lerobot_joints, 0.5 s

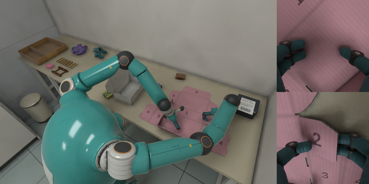R joints 84 45 -45 44 -101 95 -98, 630 -285 8, -8 19 -98, 35 -92 -21, 36, tips 0 -27 129, 12 26 131, -12 26 130. L joints 139 8 -123 88 -83 37 -11, 477 -145 15, 37 -12 -92, -44 -89 -6, 60, tips 0 38 137, 12 -38 139, -12 -38 139. Torso joints 438. Base. Camera 19 -471 855, 38 59 -71, 78 -61 -10
{"right_j1.pos": 84.1, "right_j2.pos": 45.0, "right_j3.pos": -44.7, "right_j4.pos": 44.0, "right_j5.pos": -100.8, "right_j6.pos": 94.8, "right_j7.pos": -97.8, "right_grip.pos": 28, "right_thumb_x.pos": 0.0, "right_thumb_y.pos": -27.0, "right_thumb_z.pos": 129.2, "right_index_x.pos": 11.5, "right_index_y.pos": 25.6, "right_index_z.pos": 130.6, "right_middle_x.pos": -11.5, "right_middle_y.pos": 25.6, "right_middle_z.pos": 130.5, "left_j1.pos": 138.9, "left_j2.pos": 8.5, "left_j3.pos": -122.6, "left_j4.pos": 87.6, "left_j5.pos": -82.7, "left_j6.pos": 37.1, "left_j7.pos": -11.0, "left_grip.pos": 47, "left_thumb_x.pos": 0.0, "left_thumb_y.pos": 38.5, "left_thumb_z.pos": 137.2, "left_index_x.pos": 11.5, "left_index_y.pos": -38.3, "left_index_z.pos": 138.8, "left_middle_x.pos": -11.5, "left_middle_y.pos": -38.1, "left_middle_z.pos": 138.7, "t1.pos": 437.6, "forward.pos": 0.0, "left.pos": 0.0, "turn_left.pos": 0.0}

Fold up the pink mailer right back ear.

{"right_j1.pos": 82.0, "right_j2.pos": 49.2, "right_j3.pos": -43.1, "right_j4.pos": 64.9, "right_j5.pos": -100.1, "right_j6.pos": 95.6, "right_j7.pos": -81.8, "right_grip.pos": 28, "right_thumb_x.pos": 0.0, "right_thumb_y.pos": -26.4, "right_thumb_z.pos": 129.5, "right_index_x.pos": 11.5, "right_index_y.pos": 25.7, "right_index_z.pos": 130.5, "right_middle_x.pos": -11.5, "right_middle_y.pos": 25.6, "right_middle_z.pos": 130.4, "left_j1.pos": 138.2, "left_j2.pos": 7.7, "left_j3.pos": -123.1, "left_j4.pos": 87.0, "left_j5.pos": -83.0, "left_j6.pos": 37.0, "left_j7.pos": -10.9, "left_grip.pos": 51, "left_thumb_x.pos": 0.0, "left_thumb_y.pos": 42.2, "left_thumb_z.pos": 138.8, "left_index_x.pos": 11.5, "left_index_y.pos": -38.2, "left_index_z.pos": 138.9, "left_middle_x.pos": -11.5, "left_middle_y.pos": -40.2, "left_middle_z.pos": 140.1, "t1.pos": 437.2, "forward.pos": 0.0, "left.pos": 0.1, "turn_left.pos": 0.0}
